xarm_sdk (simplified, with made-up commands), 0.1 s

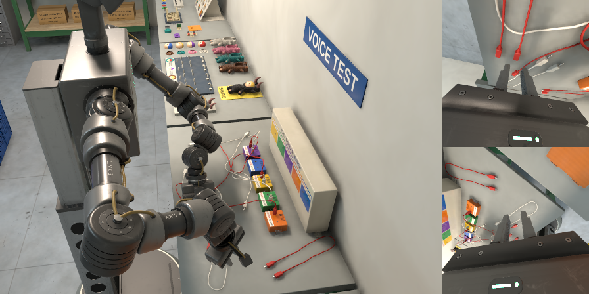R 351 -466 181, 25 24 -94, -69 -64 -35, 24. L 307 -186 57, 0 -50 -87, 100 -1 0, 24. Base. Camera 181 -1137 1086, 16 78 -60, 98 -20 0
right.set_servo_cartesian([350.8, -466.3, 181.1, -159.6, 0.1, -47.0])
right.set_gripper_position(184)
left.set_servo_cartesian([307.0, -186.3, 57.2, 179.7, 29.7, 89.5])
left.set_gripper_position(184)
base.move(0.0, 0.0, 0.0)

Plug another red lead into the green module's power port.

right.set_servo_cartesian([350.9, -466.0, 181.2, -159.6, 0.1, -47.0])
left.set_servo_cartesian([306.5, -186.1, 31.5, 180.1, 29.5, 89.1])
